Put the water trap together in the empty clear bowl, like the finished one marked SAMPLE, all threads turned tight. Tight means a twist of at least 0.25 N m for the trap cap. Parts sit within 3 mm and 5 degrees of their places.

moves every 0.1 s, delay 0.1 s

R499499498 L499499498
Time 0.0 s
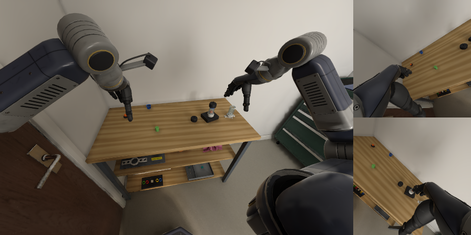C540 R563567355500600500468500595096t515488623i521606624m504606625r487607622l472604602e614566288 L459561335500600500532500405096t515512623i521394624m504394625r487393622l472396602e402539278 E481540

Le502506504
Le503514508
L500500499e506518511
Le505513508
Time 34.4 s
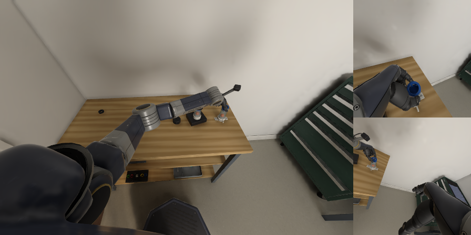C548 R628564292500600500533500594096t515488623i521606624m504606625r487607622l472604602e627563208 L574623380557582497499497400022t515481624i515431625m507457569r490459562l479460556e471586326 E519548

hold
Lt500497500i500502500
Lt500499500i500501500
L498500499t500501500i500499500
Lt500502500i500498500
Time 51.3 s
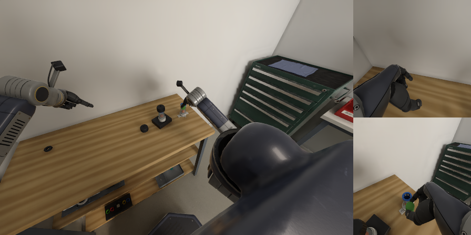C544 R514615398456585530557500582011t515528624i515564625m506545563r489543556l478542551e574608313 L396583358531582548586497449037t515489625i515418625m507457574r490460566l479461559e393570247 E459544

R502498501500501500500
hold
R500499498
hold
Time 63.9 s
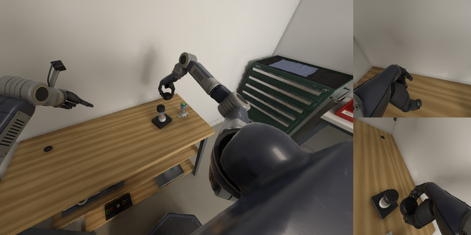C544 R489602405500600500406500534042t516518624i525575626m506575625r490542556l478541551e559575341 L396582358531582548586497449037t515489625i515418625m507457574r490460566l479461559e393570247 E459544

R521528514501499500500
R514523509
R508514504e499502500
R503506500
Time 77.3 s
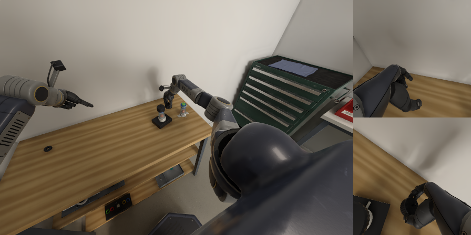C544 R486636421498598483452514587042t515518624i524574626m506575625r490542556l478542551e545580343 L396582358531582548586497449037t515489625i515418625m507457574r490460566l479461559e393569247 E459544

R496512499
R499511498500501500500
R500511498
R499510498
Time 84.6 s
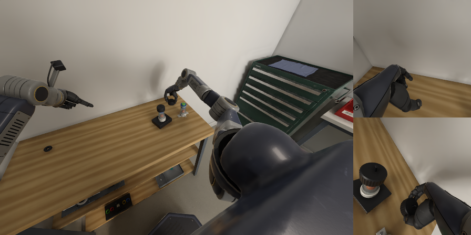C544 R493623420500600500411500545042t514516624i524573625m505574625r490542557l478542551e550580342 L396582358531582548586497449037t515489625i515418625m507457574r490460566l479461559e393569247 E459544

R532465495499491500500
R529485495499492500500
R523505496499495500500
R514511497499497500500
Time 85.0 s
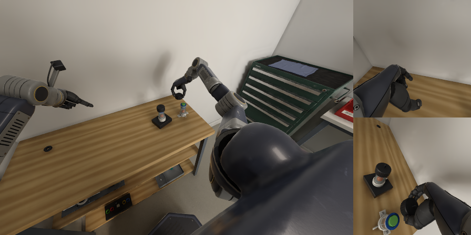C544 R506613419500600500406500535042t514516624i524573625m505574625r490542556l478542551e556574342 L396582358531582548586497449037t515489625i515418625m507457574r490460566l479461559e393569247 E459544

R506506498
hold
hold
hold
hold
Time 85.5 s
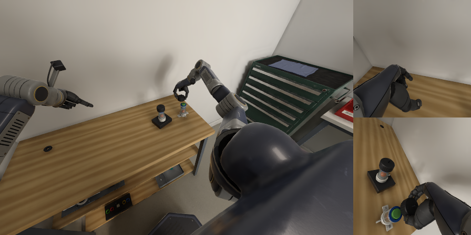C544 R509616419500600499406500533042t514516624i524573625m505574625r490542556l478542551e557576341 L396582358531582548586497449037t515489625i515418625m507457574r490460566l479461559e393569247 E459544

R500499498
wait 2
R501499496
R503499493
R507500488e513504494
R509501483m501482494r500501500e518507491
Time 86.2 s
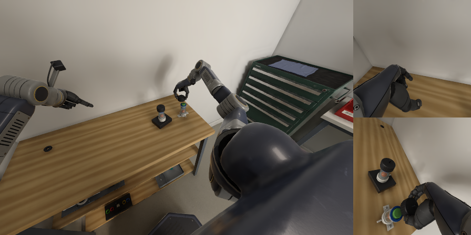C544 R509616418500600499406500533042t514516624i524573625m505574625r490542556l478542551e558576340 L396582358531582548586497449037t515489625i515418625m507457574r490460566l479461559e393569247 E459544

R508504485e515509490
R505508490
R502509495
R500510498
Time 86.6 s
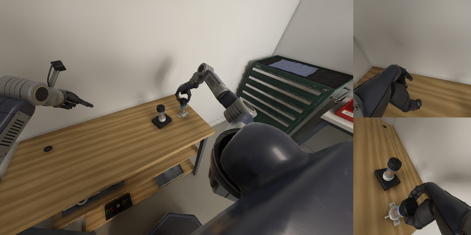C544 R513618413500600499406500533042t514516624i525573625m507574626r490543556l478542551e565580337 L396582358531582548586497449037t515489625i515418625m507457574r490460566l479461559e392570247 E459544

R500509499
R500507498t504534491i497484496m499482493
R500504498
R500502498
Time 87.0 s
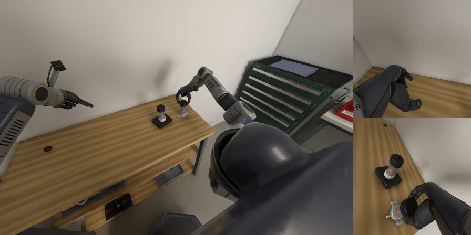C544 R513623412500600499406500533042t514516624i524573625m507574625r490543556l478542551e565582336 L396583358531582548586497449037t515489625i515418625m507457574r490460566l479461559e393570247 E459544

hold
hold
R500500499500508500500
R500500499500517500500
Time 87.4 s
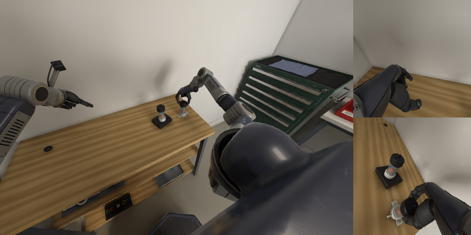C544 R513623412500600499406500533042t514516624i524572625m507574625r490543556l478542551e565583336 L396582358531582548586497449037t515489625i515418625m507457574r490460566l479461559e393570247 E459544

R500500499500527500500e516506489
R500500499500535500500
R501500499500540500500
R501500499500542500500
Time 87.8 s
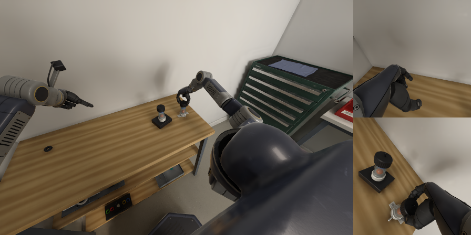C544 R513623413499600499425500566042t514516624i524572625m507573625r490543556l478542551e571585331 L396582358531582548586497449037t515489625i515418625m507457574r490460566l479461559e393570247 E459544

R500500499500543500500t505534490
R500500498500544500500
R500501498500546500500
R500501498499549500500
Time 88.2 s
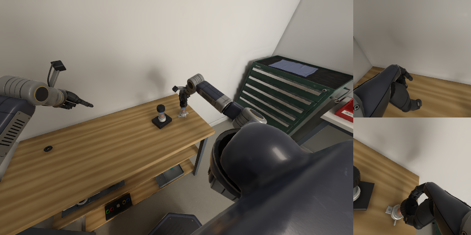C544 R513623413499600500479500598042t515516624i524573625m507574625r490543556l478542551e573586330 L396583358531582548586497449037t515489625i515418625m507457574r490460566l479461559e393570247 E459544

R500500498499552500500
R500501498499554500500e456494522
R500500498499554500500
R500500498499554499500
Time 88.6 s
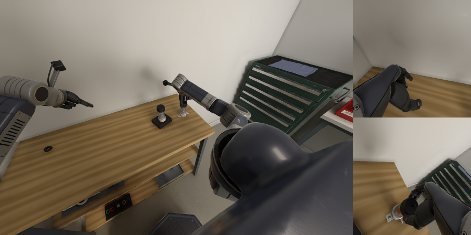C544 R513624413498600501553500585042t516516624i524573625m507573625r490543556l478542551e559585338 L396583358531582548586497449037t515489625i515418625m507457574r490460566l479461559e393570247 E459544

R500500498499553499500e441486515
R500500497499547500500
R500500497500540500500t503525495i499489498m499488497
R500500497500530500500t501507499i500497499m500496499
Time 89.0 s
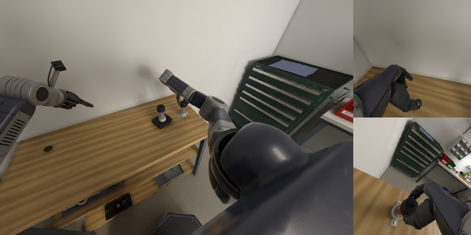C544 R514624413499600502597500525042t515516624i524572625m507573625r490543556l478542551e537580344 L396583358531582548586497449037t515489625i515418625m507457574r490460566l479461559e393570247 E459544

R499500497499521501500t500499500i500501500m500501500
R499500498499511501500t500498500i500502500m500502500
R499500498500501501500t501497500i499503500m500503500
R500500497500491501500t501496500i499505500m500503500
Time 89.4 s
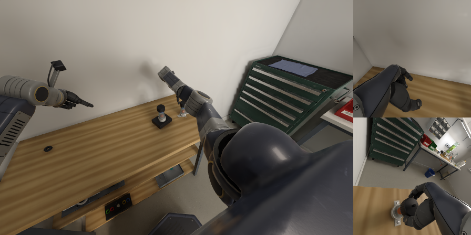C544 R514624413500600502600500491047t514514624i524575625m507576625r490543556l478542551e523574345 L396583358531582548586497449037t515489625i515418625m507457574r490460566l479461559e393570247 E459544

R501500497500482502500t500494500i500510500m500509500r500500503l500499501
R501499498499472503500t500497500i500508500m500509500r500498506l501498505e538512498
R501499499499464504500i500504500m500504500r500499504l500498504
R501499499498455505500t500501500r500498505l501498504
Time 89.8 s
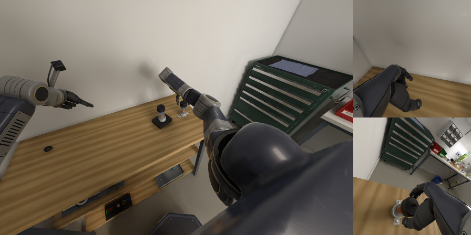C544 R514624413497600501598503517060t515509624i524584625m507584625r490542559l478540552e535579344 L396583358531582548586497449037t515489625i515418625m507457574r490460566l479461559e393570247 E459544

R500499500496449505500r500499504l500499505e545511489
R499499500495446504500r500498503
R499499500495446504500r500500502e534504488
R499499500494446503500r500500502
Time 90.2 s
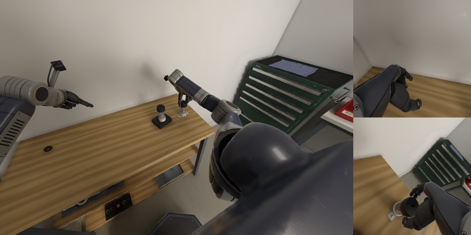C544 R513624413493599490560512579060t515509624i523584625m507584625r490540564l478539559e555584340 L396582358531582548586497449037t515489625i515418625m507457574r490460566l479461559e393569247 E459544

R498498500495446501500
R497499500497446501500e509499496
R498499499499446500500
R498498498500447500500l501500500
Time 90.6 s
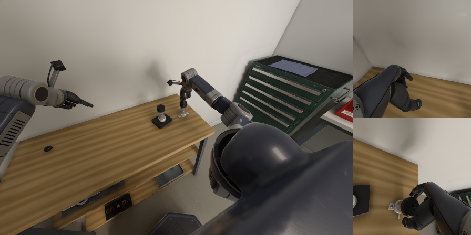C544 R513624413504598481484520597060t515509624i523584625m507584625r490540566l478539560e563584336 L396583358531582548586497449037t515489625i515418625m507457574r490460566l479461559e393570247 E459544

R498499497500448501500
R498499497500447500500
R499499497501447500500t500504500i500496500m500496500
R499498496501452500500t500505500i500495500m500495500
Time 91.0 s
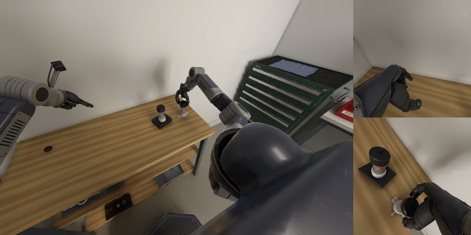C544 R513624413517598488419520556060t515509624i523584625m507584625r490540566l479539560e560583338 L396583358531582548586497449037t515489625i515418625m507457574r490460566l479461559e393570247 E459544

R499499496501459500500t500505500i500495500m500495500
R499499497500469500500t500504500i500495500m500495500
R500498497500478500500t500499500i500495500m500495500
R500498497500488500500i500495500m500495500
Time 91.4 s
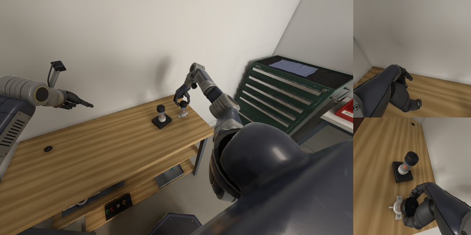C544 R513624412520598500402520499050t516513624i523578625m507578625r490540566l479539560e549576343 L396583358531582548586497449037t515489625i515418625m507457574r490460566l479461559e393570247 E459544

Ri500498500m500499500
Rt500514499i500496499m500497499r500500499l500500499
Rt501527495i499490498m499491497r500500497l500500498
Rt502535491i499485496m499486495l501500497
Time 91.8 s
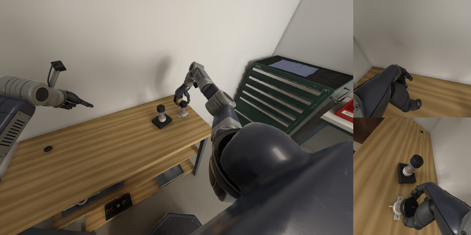C544 R513624412519598502403519488047t515513624i524575625m507575625r490540566l479539559e546574344 L396583358531582548586497449037t515489625i515418625m507457574r490460566l479461559e393570247 E459544

Rr500500497
R499499498501501500500t503533491i498482496m500483495r500500497l501501497
R499498499501507500500r500500497e507501499
R499498499500516500500r500500497l500500498
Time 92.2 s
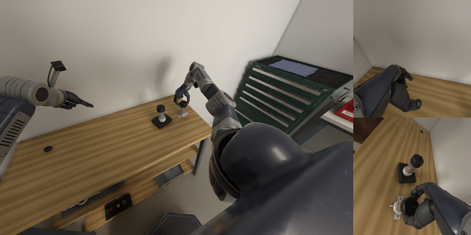C544 R513624412519598503402519489044t515516624i524574625m506575624r490540562l479539556e546575344 L396583358531582548586497449037t515489625i515418625m507457574r490460566l479461559e393570247 E459544

R500499500500525499500t503534491r500500497l500500498
R500499500500533499500
R501499500500542500500m499484495r500501497l500501498
R501499500500548500500e523512488
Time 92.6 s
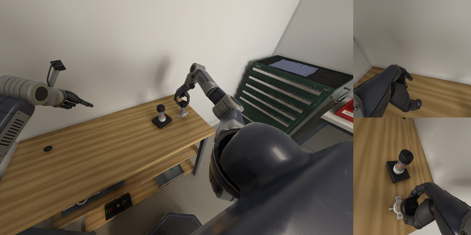C544 R513624413519598496405520523044t515515625i524574625m506574625r490540559l479540553e555579341 L396582358531582548586497449037t515489625i515418625m507457574r490460566l479461559e393569247 E459544

R501499500500550500500
R502499500500551500500r500501499l500501499
R502499500500551500500e504501498
R502499499499551500500
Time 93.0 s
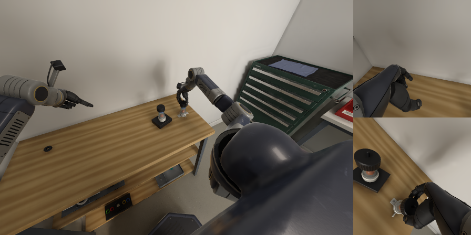C544 R513624413511598484445519582043t515516625i524574625m506574625r490541557l478541552e563584336 L396582358531582548586497449037t515489625i515418625m507457574r490460566l479461559e393569247 E459544

R502499498499551500500r499501499l500501500
R502499498500551500500e485495508
R502499498500551500500
R502499497499551500500
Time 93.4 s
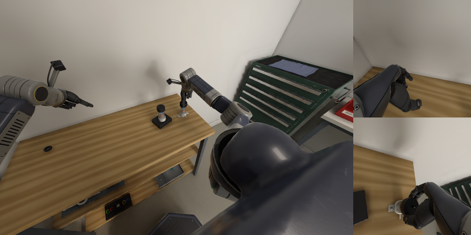C544 R513624413496598481517519597043t515516625i524574625m506574625r490542556l478542551e562583337 L396583358531582548586497449037t515489625i515418625m507457574r490460566l479461559e393570247 E459544

R502499497499551500500e470492512
R502499496499551500500
R501499496500550500500
R501499496500549501500
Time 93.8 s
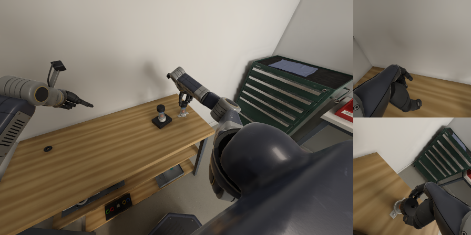C544 R514624413484598489580519557043t515516625i524574625m506574625r490542556l478542551e550581342 L396583358531582548586497449037t515489625i515418625m507457574r490460566l479461559e393570247 E459544

R500499496500544501500
R500499496500538500500t502526494i498487497m500488497
R500499496500529500500t501509499i499496499m500496499
R499499496500520501500t500499500i500501500m500501500
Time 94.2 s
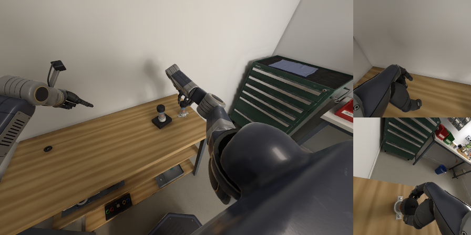C544 R514624413481598502598520496044t515515625i524574625m506574625r489542556l478542551e536577345 L396583358531582548586497449037t515489625i515418625m507457574r490460566l479461559e393570247 E459544

R499499497500510501500t500498500i500502500m500502500
Rt500497500i500503500m500503500
R500499498500493500500t500496500i500504500m500504500e504499500
R500499499500484500500t500494500i500508500m500508500r500500503l501498503
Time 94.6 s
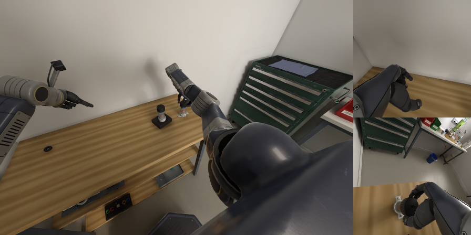C544 R514624412481598505595520477049t516513625i524577625m506577625r489542556l478542551e531575345 L396582358531582548586497449037t515489625i515418625m507457574r490460566l479461559e393569247 E459544

R501499500500474500500t500497500m500506500r500499504l500499503
R501499500500466500500i500503500r500498507l500499504
R500499500500459500500t500501500r500500504e530508495
R499499501500453500500m501500500r500500504
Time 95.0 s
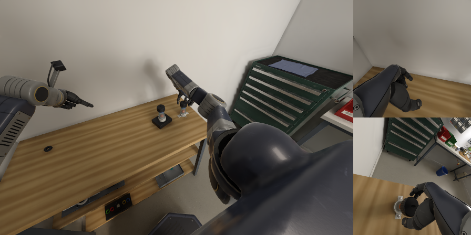C544 R514624413480598498597520513061t516508625i524585625m506584625r490541560l478541554e540578344 L396583358531582548586497449037t515489625i515418625m507457574r490460566l479461559e393570247 E459544

R499498500500450500500l501498503
R498499500500450500500r500500502
R498499500501450500500r500500502l501499503e528505490
R498499499501450500500
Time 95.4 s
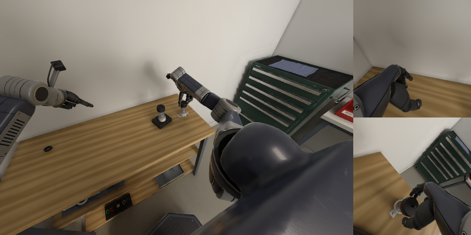C544 R514624413487598485563520575060t515509625i524584625m507584625r490541564l478539558e554582340 L396582358531582548586497449037t515489625i515418625m507457574r490460566l479461559e393569247 E459544

R498499499500450500500r500499501
R498499499500450500500e513502494
R498498498500450500500
R498498498500450500500
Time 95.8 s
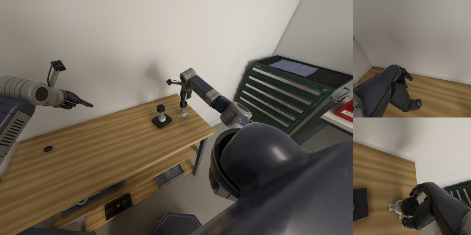C544 R513625413502598480494520598060t515509625i524584625m507584625r490540566l479539559e563583337 L396582358531582548586497449037t515489625i515418625m507457574r490460566l479461559e393570247 E459544

R498499498500449501500
R498499497500449500500e489494507
R499499497501449500500
R499498497501450500500t500504500i500496500m500496500
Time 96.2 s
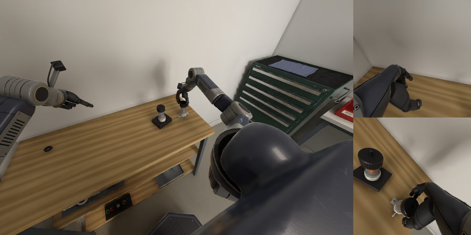C544 R513624413515598486428520566060t515509625i524584625m507584625r490540566l479539559e562583337 L396583358531582548586497449037t515489625i515418625m507457574r490460566l479461559e393570247 E459544

R499499496501456500500i500495500m500495500
R499499496500462500500t499504500i500495500m500495500
R500499496500471500500t499504500i500495500m500495500
R500498497501479500500t500499500i500495500m500495500
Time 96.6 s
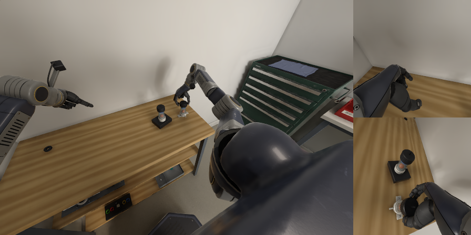C544 R513624412520598499402520507052t515512625i524579625m507580625r490540566l479539559e551577342 L396582358531582548586497449037t515489625i515418625m507457574r490460566l479461559e393569247 E459544

R500498498501489500500i500495500m500495500
Ri500495500m500495500
Ri500501500m500495500
Rt500508499i499497499m500498499
